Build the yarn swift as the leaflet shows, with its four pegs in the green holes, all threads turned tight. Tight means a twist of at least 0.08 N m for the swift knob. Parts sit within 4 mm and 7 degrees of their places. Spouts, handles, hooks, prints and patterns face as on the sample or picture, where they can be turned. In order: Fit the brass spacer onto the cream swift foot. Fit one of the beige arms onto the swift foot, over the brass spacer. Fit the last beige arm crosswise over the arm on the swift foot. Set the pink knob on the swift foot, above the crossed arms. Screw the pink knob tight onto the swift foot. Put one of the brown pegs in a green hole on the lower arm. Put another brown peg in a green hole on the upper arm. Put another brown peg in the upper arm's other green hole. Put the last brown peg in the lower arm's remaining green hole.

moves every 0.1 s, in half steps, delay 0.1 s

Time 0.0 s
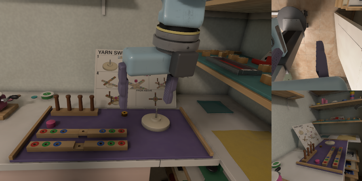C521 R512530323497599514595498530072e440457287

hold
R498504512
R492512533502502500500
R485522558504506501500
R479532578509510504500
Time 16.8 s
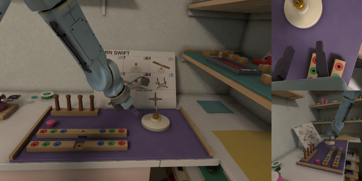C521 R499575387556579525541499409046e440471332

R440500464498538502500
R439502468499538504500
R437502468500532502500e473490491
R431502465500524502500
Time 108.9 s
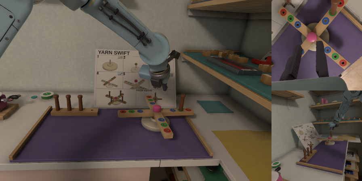C521 R521554403529581552587500451029e448474333

R390498512500478502500
R391504516498478502500
R392508520498476500500
R392510520500476500500
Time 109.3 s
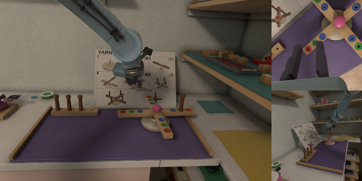C521 R497555406519581555594500467029e440469328

R394514523500476500500
R396520525500478500500e483492491
R396522525500478500500e488496498
R398524526500478500500e487500504
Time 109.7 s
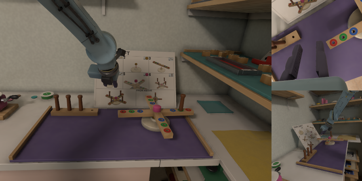C521 R474558411510581558599500483029e436467326

R399528528500476500500
R398534532500476500500
R407536529500480500500
R420538528500484500500
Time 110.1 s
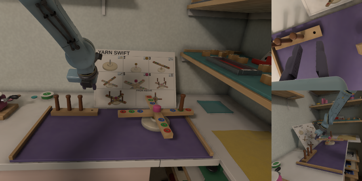C521 R455564417501581559600499499029e434468328

R441538523500490500500
R470536517
R490526510
hold
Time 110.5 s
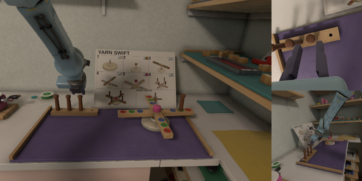C521 R444572421498581558600499505029e435472334

hold
hold
hold
R502524502
R501546506
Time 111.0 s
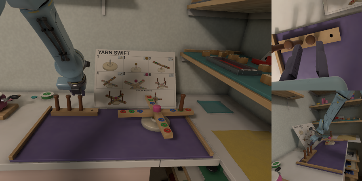C521 R444573421498581559600499505029e440474336

R502556511
R498552512e569544525
R493538513500500500500e532534524
R489524514e515522519
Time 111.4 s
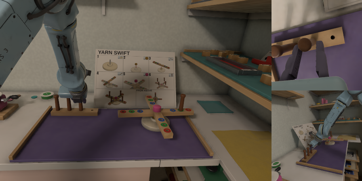C521 R444585423498581559600499505029e455483341

R495512507e506512511
Re501504504
hold
R502500500500500502478
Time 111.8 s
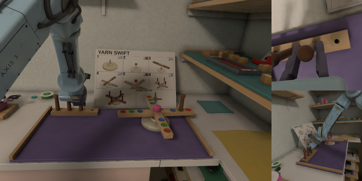C521 R443587425498581559600499505029e455484342

hold
R500500500
hold
hold
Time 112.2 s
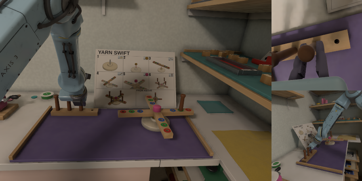C521 R443587425497581558600500505016e455484342

hold
hold
hold
hold
R502482500
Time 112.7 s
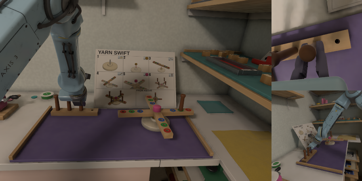C521 R443587425497581558600500505015e456484342

R502462498
R516446493500502498500
R531442486500504498500
R553446475500510500500
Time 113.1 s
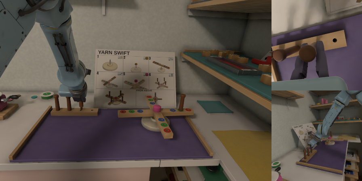C521 R444581424498581558600500504015e446478340

R578456464500518500500
R594466457502522500500
R598472455502524500500
R598478455502524502500
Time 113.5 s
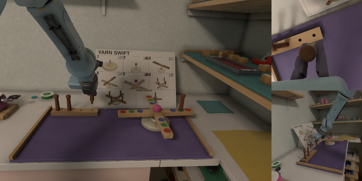C521 R460570417504581559600500492015e440471332

R598484455500522502500
R600486454500522500500
R600488454502522500500
R598492453502524500500
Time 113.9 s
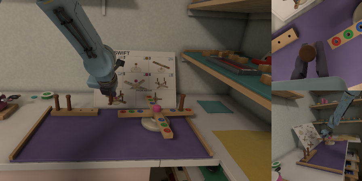C521 R484566406515580558596501473015e445469326

R600494454500524500500
R600496454500522500500
R598498453502522500500
R598502453502524500500
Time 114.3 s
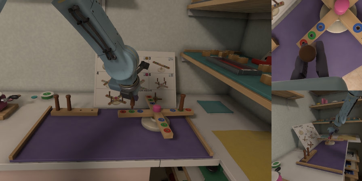C521 R506565396524580555590502457015e451470324

R598506455502522500500
R589512458502518500500
R576516463500512498500
R547522478500506498500
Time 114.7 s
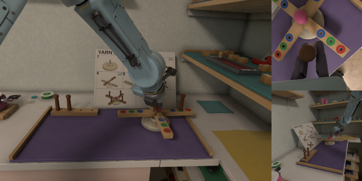C521 R526567386532579552583503444015e460473324

R522524490
R507516495
hold
hold
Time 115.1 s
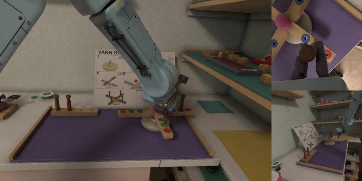C521 R531571384533579551582503443015e463475324

hold
R498502500
R496506499496500497500
R496508499
R496510499
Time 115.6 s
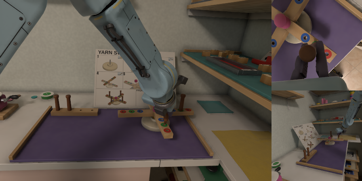C521 R530572384534580550582501443015e463475324

R498510500498500500500e511502494
R500510500e511504494
R500512500e511504498
R500512500e511504498
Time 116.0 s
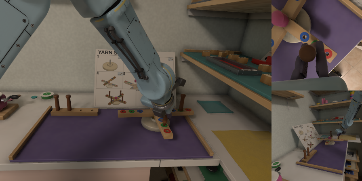C521 R530574384534580549582500443015e465476324

R500512500e511504498
R500514500500500500500e511506498
R500516500e513508498
R502518500e512508500
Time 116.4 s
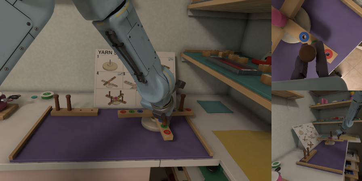C521 R530575384534580550582500443015e468477323

R502518500e512508502
R500518500e510508502
R500518500e509508504
R502520500
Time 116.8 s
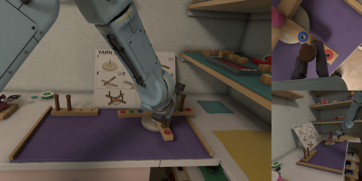C521 R530578384534580550582501443015e469478323

R502520500
R500500500498500500500
hold
hold
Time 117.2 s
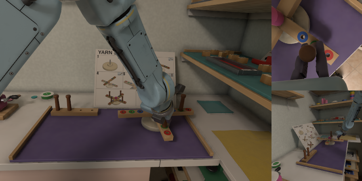C521 R530578384534579550582501443015e469477322

hold
hold
hold
R500500500500500500500
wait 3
R500502500500500500514
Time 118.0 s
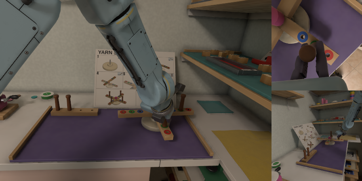C521 R530578384534579550582501443015e469477322

hold
hold
hold
R500498500
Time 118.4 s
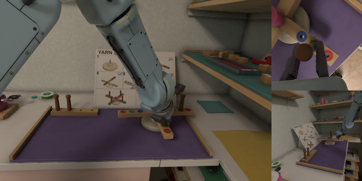C521 R530578384534579550582501443029e469477322

R500490492498500500500
R495478481
R487464473
R475456473500498500500
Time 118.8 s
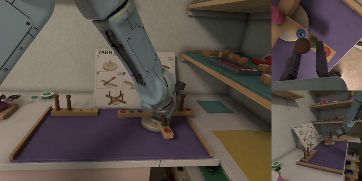C521 R528573380535580550582500443029e466474319

R448450482500492500500
R426450492500486500500
R406458511500480502500
R400472524498476502500
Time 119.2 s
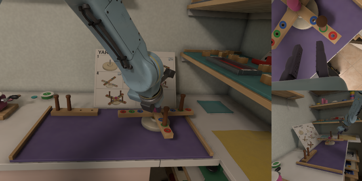C521 R516564378531579553586500449029e457467314

R396482535498472500500
R395488541500472500500
R396496546500474500500
R397500548500474500500
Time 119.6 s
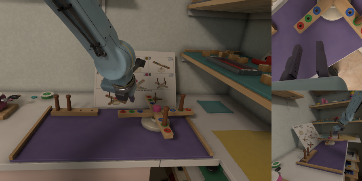C521 R494560386519580557595500468029e446463311

R399502550500472500500
R399504550500472500500
R401508553500474500500
R400510555500474500500
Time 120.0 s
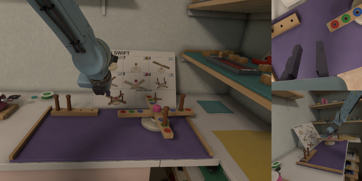C521 R469561398506580560599500490029e440463315

R402514555500472500500
R404518555500472502500
R406520556500474500500e497518540
R406522556500474500500
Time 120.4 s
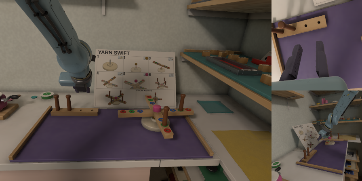C521 R448564410494580560599500510029e438466323

R417526552500480500500
R432530546500486500500
R457530533
R481528517
